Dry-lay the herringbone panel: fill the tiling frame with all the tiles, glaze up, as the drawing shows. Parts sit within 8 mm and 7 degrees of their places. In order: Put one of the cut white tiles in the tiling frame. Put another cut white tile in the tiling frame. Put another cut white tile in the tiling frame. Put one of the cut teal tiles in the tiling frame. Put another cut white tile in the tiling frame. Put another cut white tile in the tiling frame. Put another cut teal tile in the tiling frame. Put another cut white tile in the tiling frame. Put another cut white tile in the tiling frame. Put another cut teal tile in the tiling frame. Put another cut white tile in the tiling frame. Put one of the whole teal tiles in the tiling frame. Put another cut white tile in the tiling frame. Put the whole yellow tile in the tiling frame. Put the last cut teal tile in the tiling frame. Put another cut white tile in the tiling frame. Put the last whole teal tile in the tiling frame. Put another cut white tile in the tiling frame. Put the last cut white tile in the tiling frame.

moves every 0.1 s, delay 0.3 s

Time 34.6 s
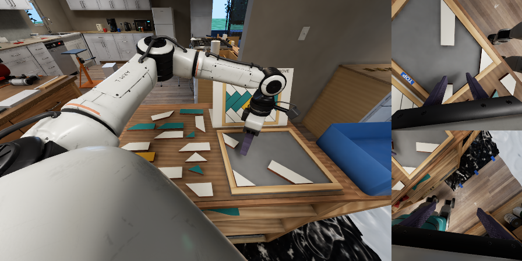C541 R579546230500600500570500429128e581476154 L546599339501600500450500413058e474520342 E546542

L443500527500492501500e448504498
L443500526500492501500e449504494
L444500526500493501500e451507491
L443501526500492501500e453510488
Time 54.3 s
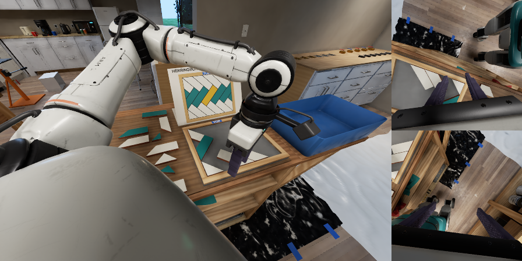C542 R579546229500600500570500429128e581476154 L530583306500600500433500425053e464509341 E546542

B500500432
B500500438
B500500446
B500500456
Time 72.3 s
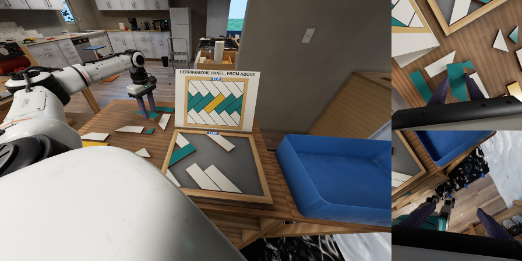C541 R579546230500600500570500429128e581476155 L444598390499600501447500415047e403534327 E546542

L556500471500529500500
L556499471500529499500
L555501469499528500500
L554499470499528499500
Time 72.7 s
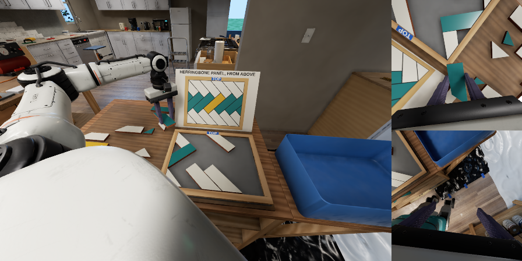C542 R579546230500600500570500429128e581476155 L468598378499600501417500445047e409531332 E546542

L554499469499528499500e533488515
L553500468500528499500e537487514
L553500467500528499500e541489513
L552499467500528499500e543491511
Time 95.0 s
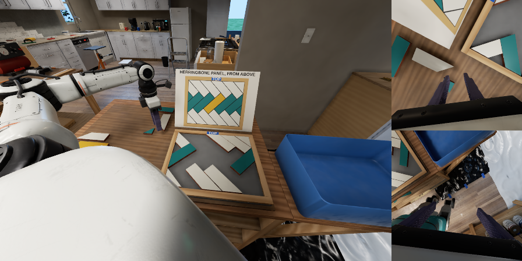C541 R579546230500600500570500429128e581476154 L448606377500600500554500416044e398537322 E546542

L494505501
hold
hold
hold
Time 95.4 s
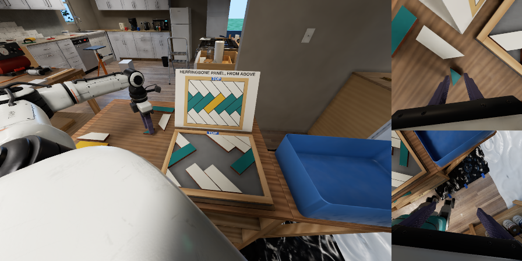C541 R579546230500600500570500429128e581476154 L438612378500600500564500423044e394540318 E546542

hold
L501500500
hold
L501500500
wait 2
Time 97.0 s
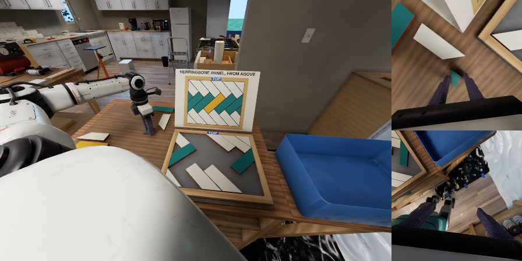C541 R579546230500600500570500429128e581476154 L438615378500600500564500423042e394540318 E546542

L500498500
L500489500
L501479499500501500500
L508473498500504500500
L517472497500509501500
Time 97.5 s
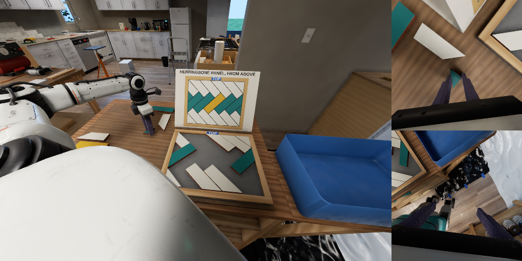C541 R579546230500600500570500429128e581476154 L438615378500600500564500423032e394540318 E546542

L530476495500516501500
L543482492499522500500
L552488489499527500500
L556493487500529500500
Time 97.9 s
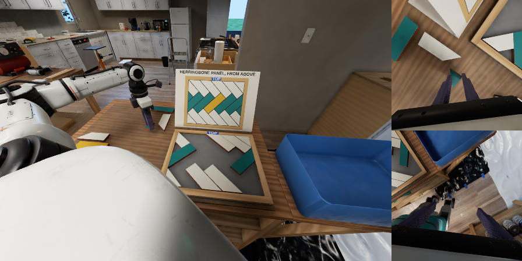C541 R579546230500600500570500429128e581476155 L442604377500600500559500419032e395539319 E546542

L557497485500530499500
L558499483500531499500e531484521
L558500481500531499500e535481521
L557499480500531499500e536484519
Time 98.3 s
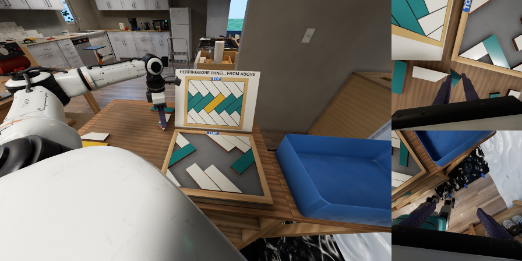C541 R579546230500600500570500429128e581476155 L463599373499600500524500403032e404534328 E546542

L555500477499531499500e540489518
L555501475499531499500e543489516
L554500474500531499500e544489513
L553500473500531499500e545490510
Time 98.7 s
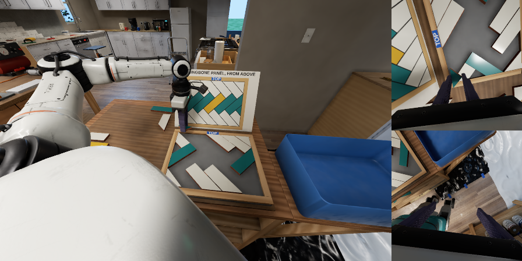C541 R579546230500600500570500429128e581476155 L488598365499600500477500403032e419527337 E546542

L553500471500531499500
L552499470500530499500
L550500468500530500500
L549501466500531499500e548497498
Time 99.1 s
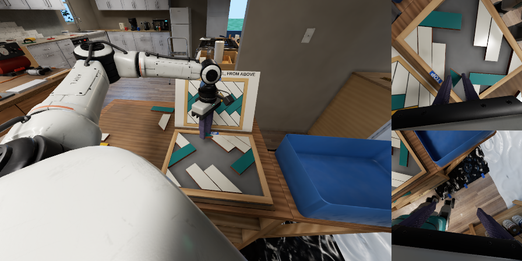C541 R579546230500600500570500429128e581476155 L511599354499600500435499424032e438522343 E546542

L548505465500530499500e547499495
L545510466500529499500e548503492
L540515468500526499500e542507491
L533517472500522499500e537508490
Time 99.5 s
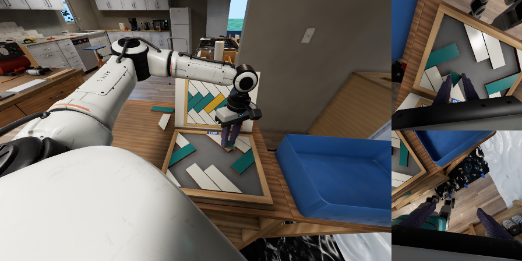C542 R579546230500600500570500429128e581476155 L536599338499600500406500467032e466520344 E546542

L523515480500516499500
L514511488499510500500
L507505494499505499500
hold
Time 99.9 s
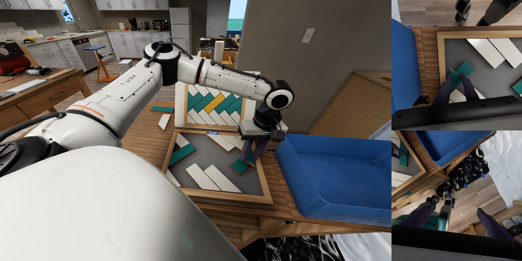C541 R579546230500600500570500429128e581476155 L551605327500600500400500500032e479523340 E546542

hold
hold
hold
hold
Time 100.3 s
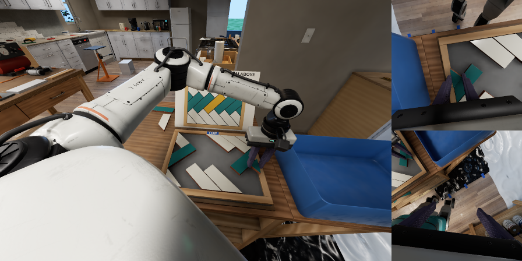C542 R579546230500600500570500429128e581476154 L555608323500600500400500510032e483525339 E546542

L499502499
L498505498
L498507499
L499507501
L500506502
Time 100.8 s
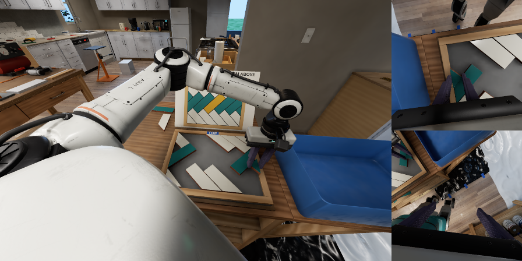C541 R579546230500600500570500429128e581476155 L555608323500600500400500510032e483525339 E546542

L501504502
L501502501
hold
hold
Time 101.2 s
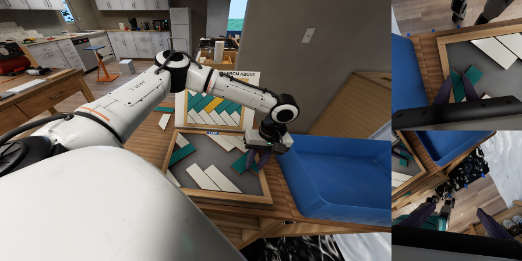C541 R579546230500600500570500429128e581476154 L555611323500600500400500510032e483526339 E546542

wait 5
L500500499500500500510
L500500499500500500507
L500500500
hold
hold
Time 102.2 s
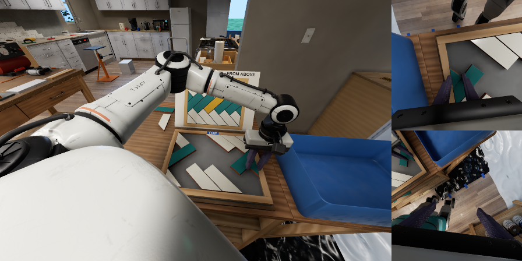C541 R579546230500600500570500429128e581476154 L555611323500600500400500510032e483527339 E546542

hold
L496496501500497500500
L488490502500492500500
L477484505500484500500
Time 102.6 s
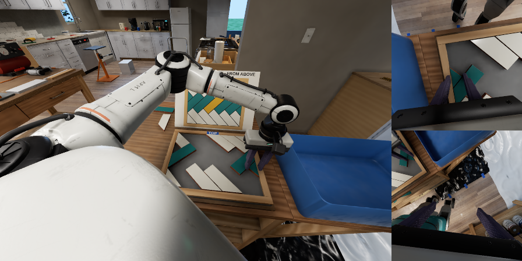C541 R579546230500600500570500429128e581476154 L555611323500600500400500510039e483527339 E546542

L464482509500474501500
L453484513500467501520e453486510
L446487517500462500500e445488508
L443491520500459501500e441495505
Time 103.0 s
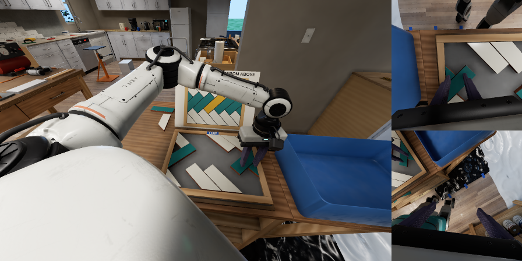C541 R579546230500600500570500429128e581476155 L548606325500600500400500492039e478524341 E546542

L443495522500459501500e440501501
L444497525500459501500e441504496
L445499527499458501500
L447500530499458501500
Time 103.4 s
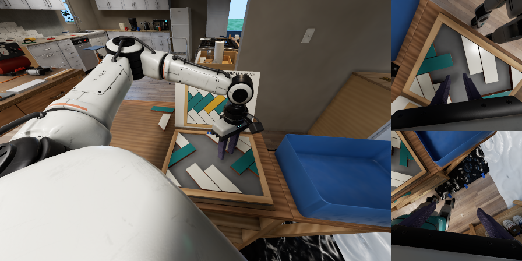C541 R579546230500600500570500429128e581476154 L525601332501600500421501439044e455520344 E546542

L448500533500458501500
L450500535500459501500
L452501537500459501500
L454501540500459501500
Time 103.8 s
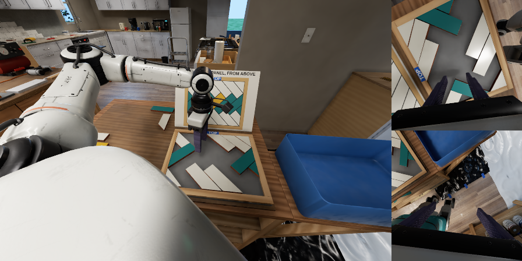C541 R579545230500600500570500429128e581476154 L501600344501600500472500404059e429524341 E546542

L456500541500459501500
L458500543500459502500
L460500545501459501500
L462504547501459501500
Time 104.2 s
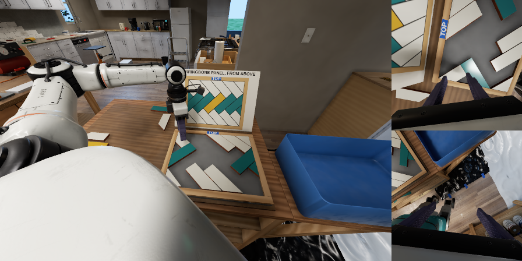C541 R579545230500600500570500429128e581476154 L480600360501600499534499406059e411530333 E546542

L465510548500460501500e504498502
L470517545500463501500e510495505
L475522541501468501500e512496508
L481521533502475501500e514497509
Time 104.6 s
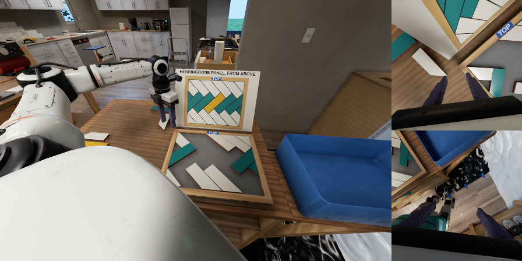C541 R579545230500600500570500429128e581476155 L463602380501600499583499444059e406533330 E546542

L488517523501483500500
L495510513501491500500
L498505505
hold
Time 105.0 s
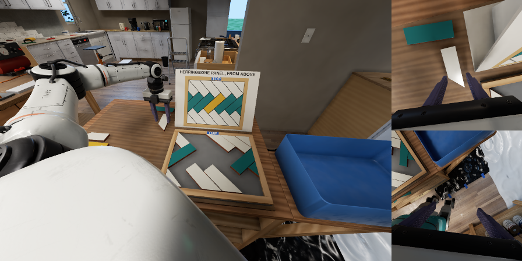C542 R579546230500600500570500429128e581476154 L452610395500600499599500485059e411531333 E546542

L501500500501500500500
hold
hold
L501502500
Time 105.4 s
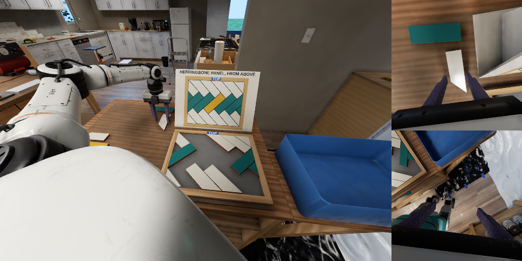C541 R579546230500600500570500429128e581476154 L451612398500600499600500490059e413531335 E546542

L501505500
L501507500
L500507500500500500460
L500504500500500500460
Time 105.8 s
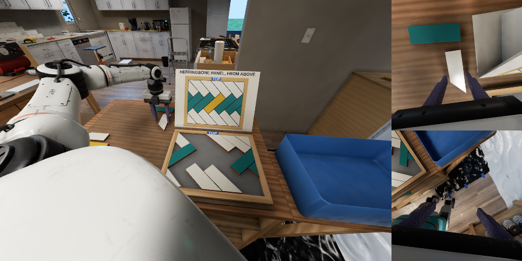C541 R579546230500600500570500429128e581476155 L451613398500600500600500491059e413531334 E546542

L500501500500500500460
hold
L500500500500500500490
L500500500500500500490
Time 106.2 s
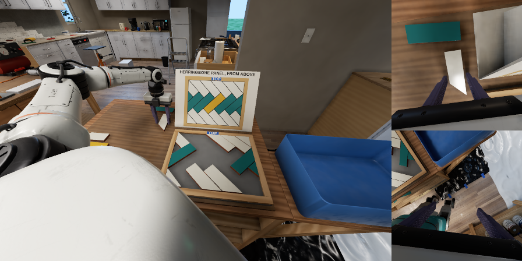C541 R579546230500600500570500429128e581476154 L452615398500600500600500491051e414532335 E546542

L500498500500500500490
L500490500
L500480499500501500500
L499474493500506500500
L497473484500512500500
L495478470500522500500
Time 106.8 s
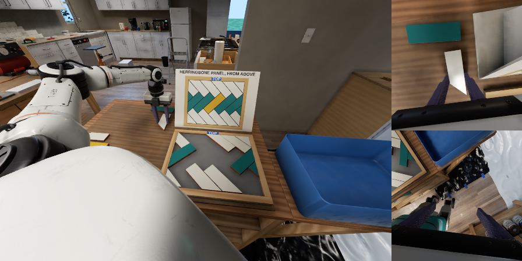C542 R579546230500600500570500429128e581476154 L451614398500600500600500491047e413532334 E546542

L495483458500532500500
L500489449499539500500
L507494444499542500500
L520497447499544500500
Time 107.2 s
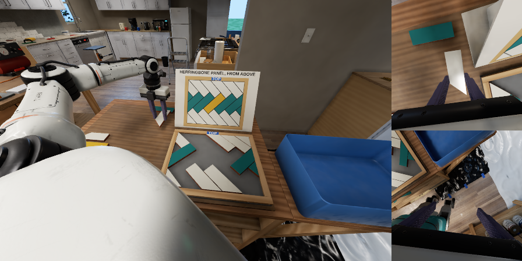C542 R579546230500600500570500429128e581476154 L450603390500600500596500472047e406533330 E546542

L533499454499545500500
L546500466498545501500
L555501479498545500500
L559501491499545499500
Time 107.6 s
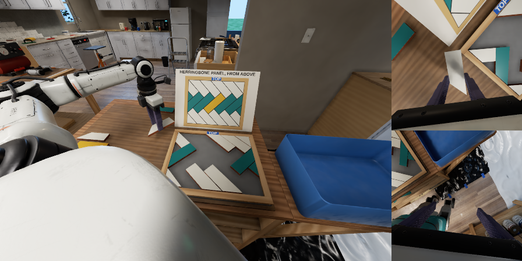C541 R579546230500600500570500429128e581476155 L454600368500600501562501422047e396538320 E546542

Re500500501 L559501499500544499500e545476531
L558504505500543499500
L556507510500542499500
L550513510500538499500
